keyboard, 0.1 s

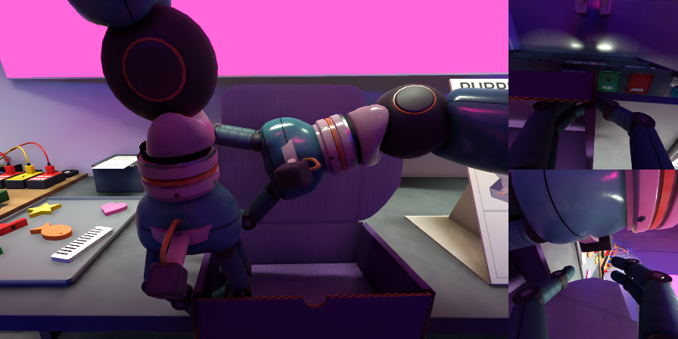R -67 107 276, -94 34 11, -34 -94 4, 52, tips 0 -35 145, 12 33 146, -12 34 147. L -53 216 211, 3 99 13, -100 3 0, 3, tips 0 9 142, 12 -11 144, -12 -11 144. Base. Head 0 17. Camera 245, 0 30 96, 100 0 0

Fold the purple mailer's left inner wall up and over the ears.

R> a1 f7 w2 L> x3 thumb 0 2 2 index 0 -1 1 middle 0 -2 1
